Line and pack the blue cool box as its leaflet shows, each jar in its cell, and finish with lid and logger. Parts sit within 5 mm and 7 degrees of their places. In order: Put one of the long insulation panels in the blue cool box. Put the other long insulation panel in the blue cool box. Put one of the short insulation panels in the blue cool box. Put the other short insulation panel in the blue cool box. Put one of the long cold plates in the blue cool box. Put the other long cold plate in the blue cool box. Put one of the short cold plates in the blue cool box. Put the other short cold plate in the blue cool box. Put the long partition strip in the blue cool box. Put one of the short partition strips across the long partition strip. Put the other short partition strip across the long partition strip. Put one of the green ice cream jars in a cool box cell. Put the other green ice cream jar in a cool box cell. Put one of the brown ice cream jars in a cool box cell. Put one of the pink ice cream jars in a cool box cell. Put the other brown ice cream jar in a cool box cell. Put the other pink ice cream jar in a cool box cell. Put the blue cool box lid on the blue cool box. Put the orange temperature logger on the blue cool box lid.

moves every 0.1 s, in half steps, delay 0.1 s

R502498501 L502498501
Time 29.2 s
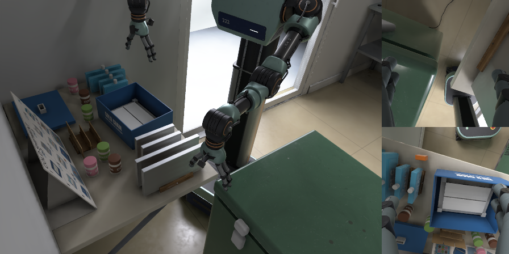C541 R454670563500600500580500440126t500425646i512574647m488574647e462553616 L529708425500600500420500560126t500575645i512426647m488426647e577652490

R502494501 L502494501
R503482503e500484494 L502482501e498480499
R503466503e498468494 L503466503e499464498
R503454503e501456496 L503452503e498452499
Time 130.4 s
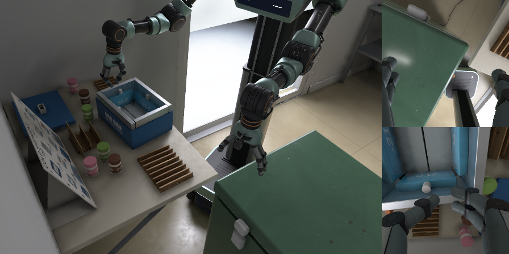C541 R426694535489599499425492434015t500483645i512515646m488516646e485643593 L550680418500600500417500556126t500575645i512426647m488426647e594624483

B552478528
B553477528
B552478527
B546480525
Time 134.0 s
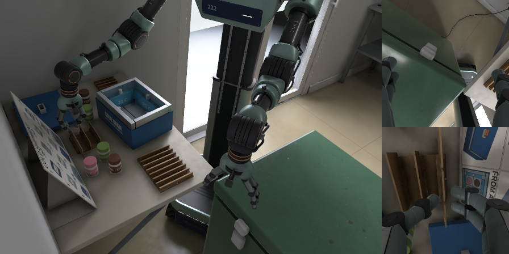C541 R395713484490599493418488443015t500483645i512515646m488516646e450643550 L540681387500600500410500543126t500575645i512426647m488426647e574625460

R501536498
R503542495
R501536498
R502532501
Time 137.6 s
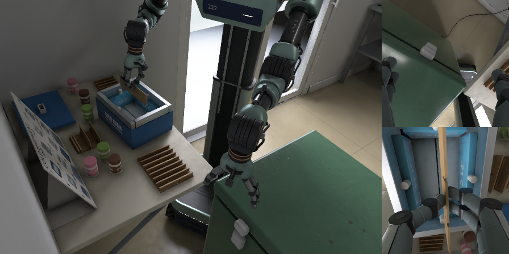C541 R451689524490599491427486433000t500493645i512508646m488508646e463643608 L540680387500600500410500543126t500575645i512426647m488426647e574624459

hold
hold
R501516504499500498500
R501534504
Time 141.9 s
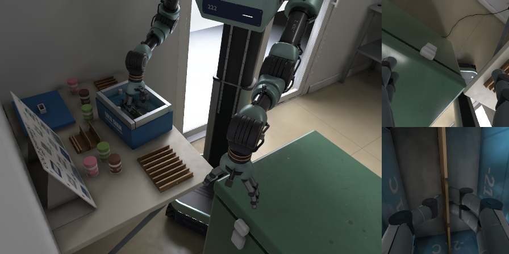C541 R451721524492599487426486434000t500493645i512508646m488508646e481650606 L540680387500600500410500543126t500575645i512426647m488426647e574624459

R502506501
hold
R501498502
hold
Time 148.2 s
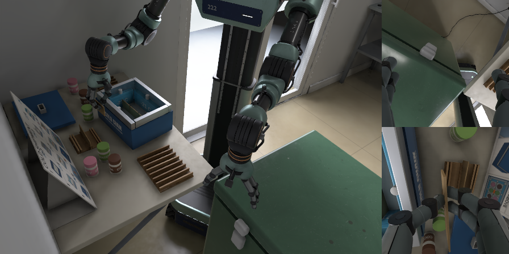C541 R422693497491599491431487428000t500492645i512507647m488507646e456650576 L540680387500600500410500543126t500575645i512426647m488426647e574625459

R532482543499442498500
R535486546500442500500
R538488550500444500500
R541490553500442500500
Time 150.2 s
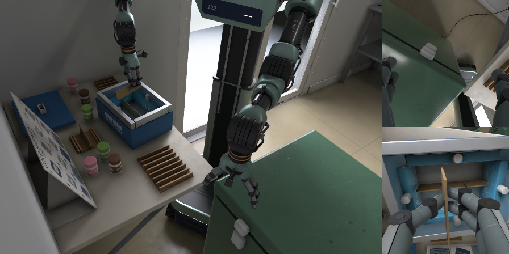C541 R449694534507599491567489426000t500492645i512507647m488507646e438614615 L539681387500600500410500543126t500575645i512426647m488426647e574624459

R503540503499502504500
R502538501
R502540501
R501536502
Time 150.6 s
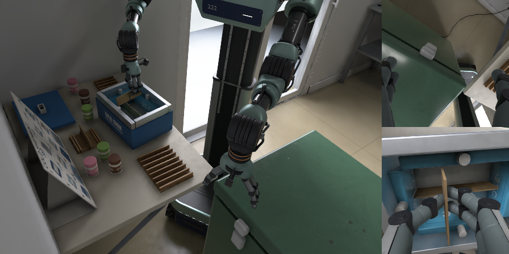C541 R450703534505599490566490426000t500492645i512507647m488507646e452628617 L540680387500600500410500543126t500575645i512426647m488426647e574624459

R502528501500500500500
R502524501
R502520501
R502512501
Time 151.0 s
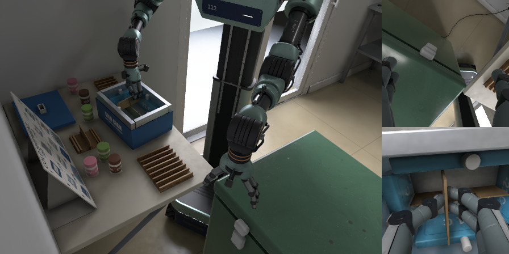C541 R450710534505599490566490426000t500492645i512507647m488507646e459635617 L540680387500600500410500543126t500575645i512426647m488426647e574624459

hold
hold
hold
R501500502
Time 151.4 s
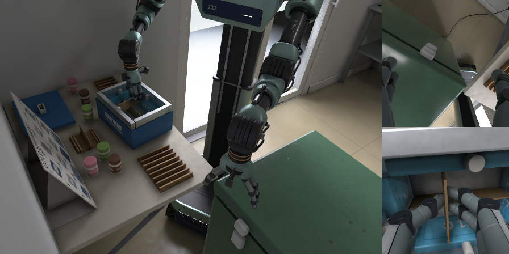C541 R450712534505599490566490426000t500492645i512507647m488507646e461636616 L540681387500600500410500543126t500575645i512426647m488426647e574624459

R503504503
R503508503
R503510503500498500500
R502510501
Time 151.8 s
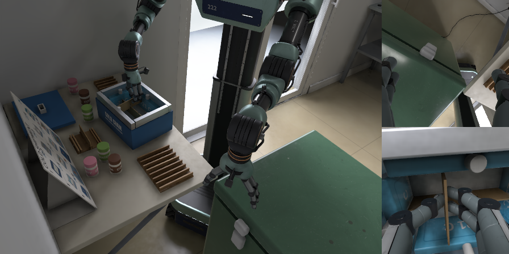C541 R450713534505599490566490426000t500492645i512507647m488507646e462637616 L540680387500600500410500543126t500575645i512426647m488426647e574624459

R502510501
R502510501
R502510501
R502510501
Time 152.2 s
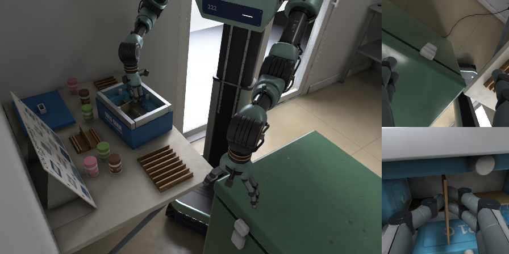C541 R450716534505599490567490426000t500492645i512507647m488507646e464639615 L540681387500600500410500543126t500575645i512426647m488426647e574624459

R501510502
R500496500i500487494m500490496
hold
hold
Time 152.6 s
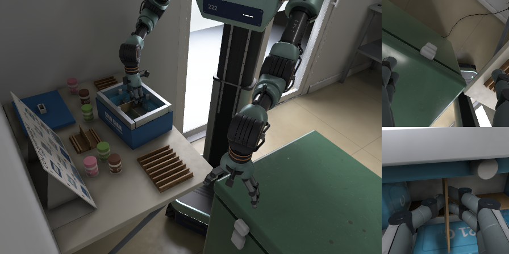C541 R450716534505599490567490426000t500493645i512507647m488508646e465639615 L540680387500600500410500543126t500575645i512426647m488426647e574624459

R501498502
hold
hold
hold
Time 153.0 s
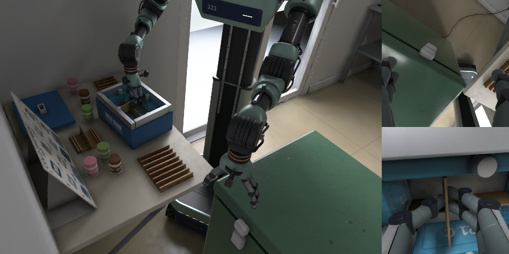C541 R450716534505599490567490426000t500493645i512507647m488508646e465639615 L539681387500600500410500543126t500575645i512426647m488426647e574624459

R502500499
R500504500
R501508502
R502508501498500501500
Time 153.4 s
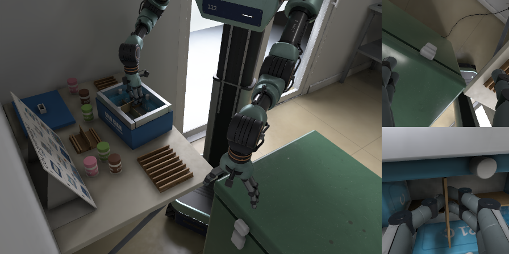C541 R450717534505599490567490426000t500493645i512507647m488508646e465639615 L540681387500600500410500543126t500575645i512426647m488426647e574624459

R502508501
R503508503
R502508501
R502508499500502500500
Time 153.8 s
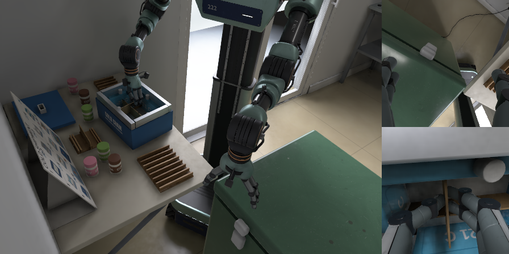C541 R450719534505599490567489426000t500493645i512507647m488508646e467640615 L540680387500600500410500543126t500575645i512426647m488426647e574624459

R502506499
hold
hold
hold
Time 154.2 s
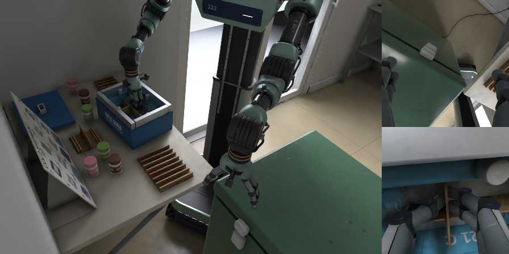C541 R450721534505599490566489426000t500493645i512507647m488508646e468641614 L540681387500600500410500543126t500575645i512426647m488426647e574624459

R501500504t500507497i500492497m500494498
Rt500501500i500499500m500499500
Rt500499500i500501500m500501500
R502496499t500497500i500503500m500503500
Rt500497499i500504499m500504499
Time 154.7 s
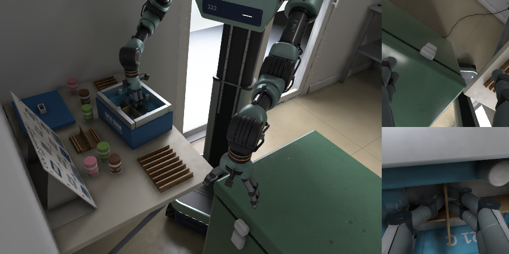C541 R450721534505599490566489426000t500491645i512508647m488509647e468641614 L540680387500600500410500543126t500575645i512426647m488426647e574624459

R502494501t500495499i500506499m500505499
R502474501t500495500
R500446500
R489420489i500501500m500501501
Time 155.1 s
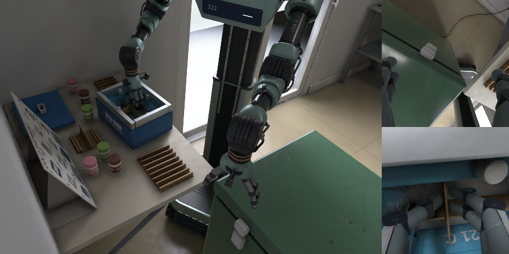C541 R450718534505599490566489426009t500487645i512513646m488513646e467640615 L540681387500600500410500543126t500575645i512426647m488426647e574624459

R476406473500504500500t500498501i500501501m500501501
R470420465500526500500i500501500
R469450461499550498500
R465468455499562498500t500499500
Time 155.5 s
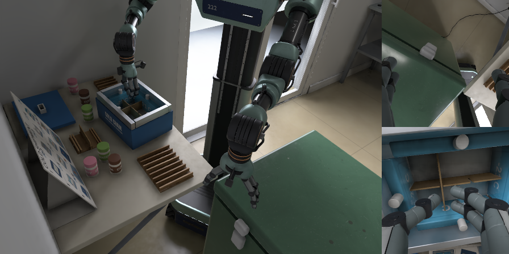C541 R445702529504599489560489421013t500484645i512515647m488515647e451631614 L540680387500600500410500543126t500575645i512426647m488426647e574624459

R460476451499564498500
R453482442500564500500
R446488438500562500500
R446494436500562500500
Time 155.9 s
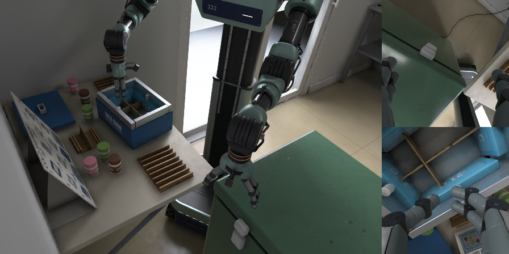C541 R436696518500599488518489402015t500484646i512515646m488515647e451638603 L540680387500600500410500543126t500575645i512426647m488426647e574624459

R446498436500562500500
R447498435498564501500
R448498437498562501500
R451504441498562501500
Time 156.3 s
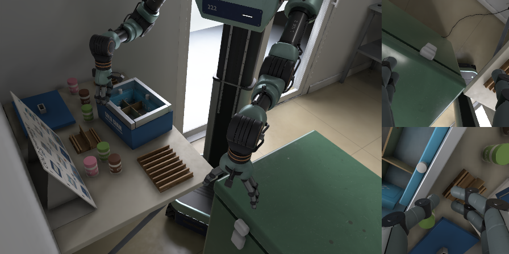C541 R424696504496599489472489405015t500483646i512515646m488515647e454647585 L539681387500600500410500543126t500575645i512426647m488426647e574624459

R454510444498564501500
R460518451498562501500
R464528458499558502500
R467554463499542502500
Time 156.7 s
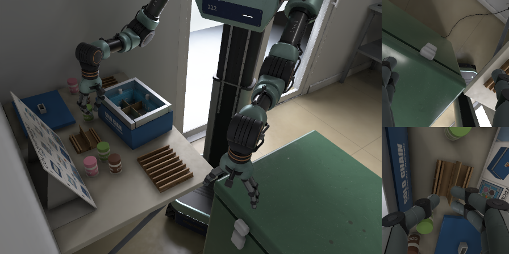C541 R414699491492599492432488428015t500483646i512516646m488515647e455649567 L540681387500600500410500543126t500575645i512426647m488426647e574625460

R473574468498520501500
R485568481
R494552493
R501528502
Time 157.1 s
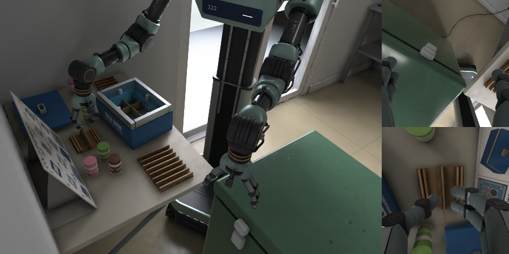C541 R408712484491599493418488444015t500483646i512516646m488515647e457648555 L540681387500600500410500543126t500575645i512426647m488426647e574625460

hold
R503498503501500502500
hold
hold
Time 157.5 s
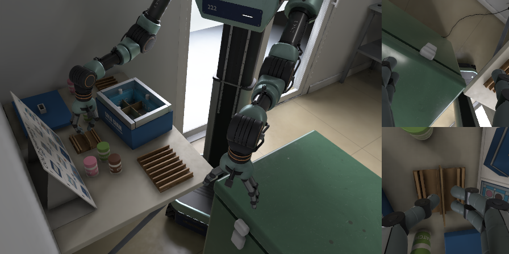C541 R407716484490599493419488443015t500483646i512516646m488515647e458649554 L540681387500600500410500543126t500575645i512426647m488426647e574625460

R501518502
R501536502
R501540502
R500534500498500501500
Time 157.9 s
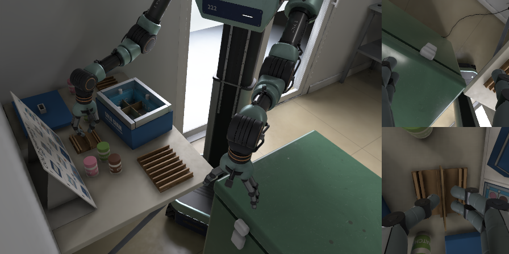C541 R407720484490599494419488443015t500483646i512516646m488515647e458649553 L540681387500600500410500543126t500575645i512426647m488426647e574625460

R502532501
R504526501t500504500i500496500m500495500
R502518501t500505500i500495500
R501508502t500505500m500494500
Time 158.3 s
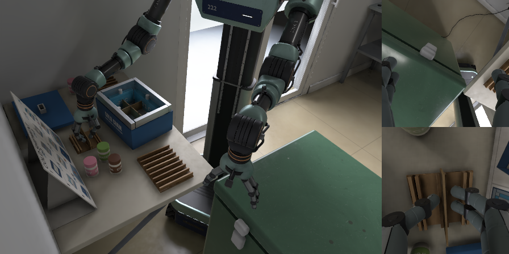C541 R407728484490599493419488443014t500484645i512515646m488515647e459648550 L540681387500600500410500543126t500575645i512426647m488426647e574625460

Rt500505500i500495500m500494500
R502498501t500505500i500495500m500494500
Rt500505500i500495500m500495500
Rt500500499i500495500m500499499
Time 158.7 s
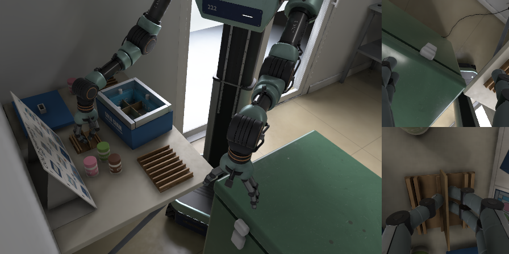C541 R407729484490599493419487443002t500490646i512509647m488508647e459648550 L540681387500600500410500543126t500575645i512426647m488426647e574625460

Rt500504498i500498499m500496498
Rt500510495i500494497m500491496
Rt500516493i500491495m500488495
Rt500515493i500490495m500488495
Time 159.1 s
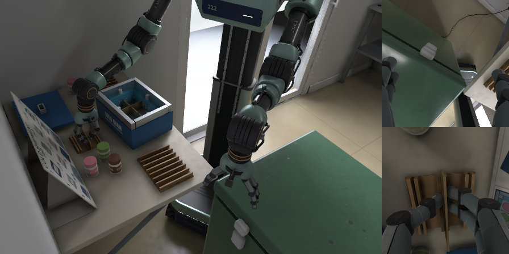C541 R407729484490599493419487443000t500491645i512507647m488507647e459648550 L540681387500600500410500543126t500575645i512426647m488426647e574625460

R501492502
R502474501m500488494
R503450503
R503422503
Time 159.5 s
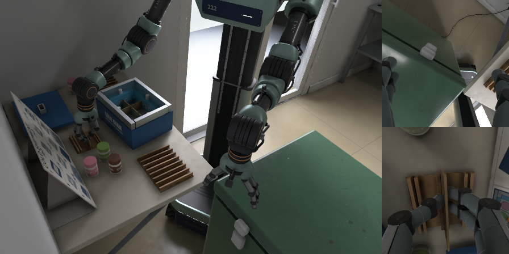C541 R407727484490599493419487443000t500492645i512507646m488506647e459648551 L540681387500600500410500543126t500575645i512426647m488426647e574625460

R505402505
R513394511
R526398518501498498500
R533418524501482498500
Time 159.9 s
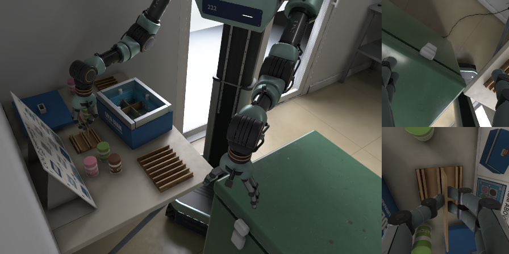C541 R408708485489599493419487443000t500492645i512507646m488506647e457649557 L540681387500600500410500543126t500575645i512426647m488426647e574625460

R541442528500464500500
R544460534500452500500
R547468535500444500500
R549476537499442498500
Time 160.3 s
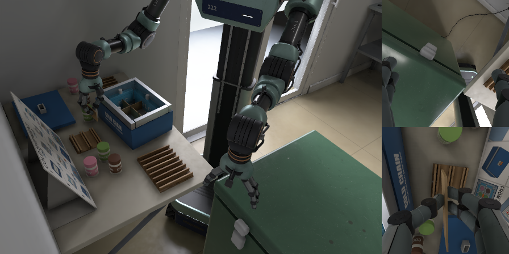C541 R416694490491599491434487426000t500492645i512507646m488506647e456649567 L540681387500600500410500543126t500575645i512426647m488426647e574625459

R555482541501442498500
R559486544502444499500
R564488545500442500500
R566490546500442500500
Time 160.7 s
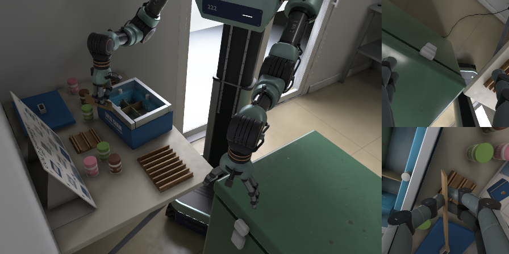C541 R427690499496599488470488405000t500492645i512507646m488506647e456649579 L540681387500600500410500543126t500575645i512426647m488426647e574625459

R564492547499444498500
R569494550501444498500
R574494553500444500500
R577496554500444500500
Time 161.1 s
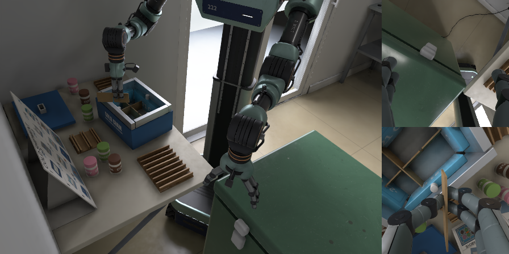C541 R442689509502599488512488401000t500492645i512507646m488506647e457647592 L540680387500600500410500543126t500575645i512426647m488426647e574624459

R572498551500444500500
R559504542502444499500
R546508533502446499500
R530514521499460498500
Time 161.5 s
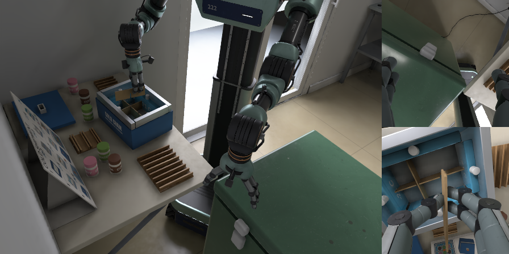C541 R456689519506599489551488415000t500492645i512507646m488506647e462645603 L540680387500600500410500543126t500575645i512426647m488426647e574624459

R518516512499476498500
R508512506502490499500
hold
R502498501500500500500
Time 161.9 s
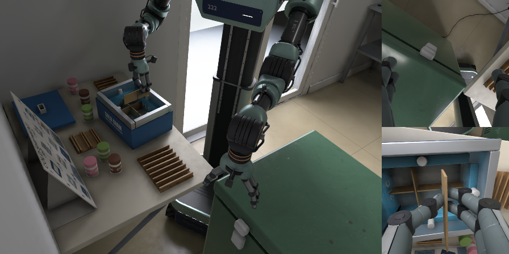C541 R461692522509599491568488427000t500492645i512507646m488506647e467646605 L540681387500600500410500543126t500575645i512426647m488426647e574624459

hold
R501502502
R501518502498500501500
R502536499
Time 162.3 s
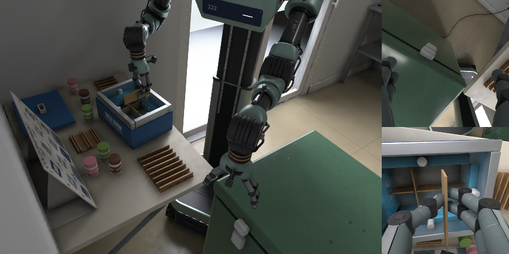C541 R461692522509599491568488428000t500492645i512507646m488506647e467646605 L540681387500600500410500543126t500575645i512426647m488426647e574624459

R502546501499498502500
R502546501
R502546501
R502542501
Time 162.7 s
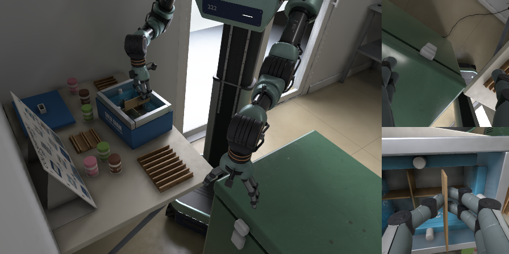C541 R461702522508599491569488428000t500492645i512507646m488506647e474649605 L540681387500600500410500543126t500575645i512426647m488426647e574624459

R501536502
R501534502
R501528502
R502522501
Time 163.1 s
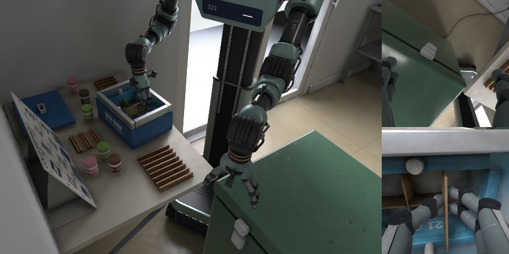C541 R461710522508599491569488428000t500492645i512507646m488506647e479651604 L540681387500600500410500543126t500575645i512426647m488426647e574624459

R502512501
hold
Rt500515493i500489495m500489496
hold
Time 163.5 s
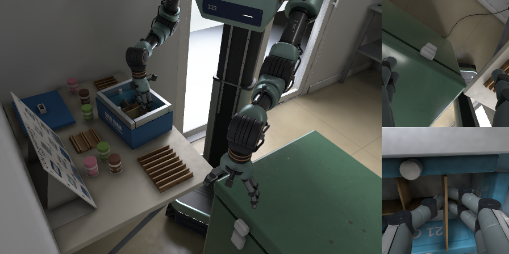C541 R461714522508599491569488428000t500492645i512507646m488506647e481652603 L540681387500600500410500543126t500575645i512426647m488426647e574624459

hold
R501502502
R500508500
R500510500
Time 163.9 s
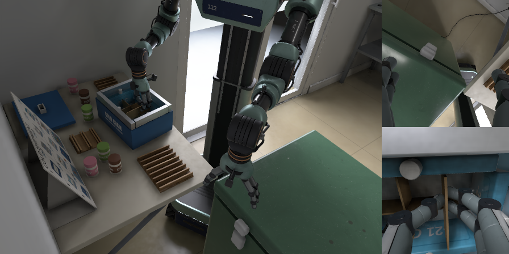C541 R461714522508599491569488428000t500492645i512507646m488507647e481652603 L540681387500600500410500543126t500575645i512426647m488426647e574624459

R502510501
R502510501
R501510502
R501508502500500500500
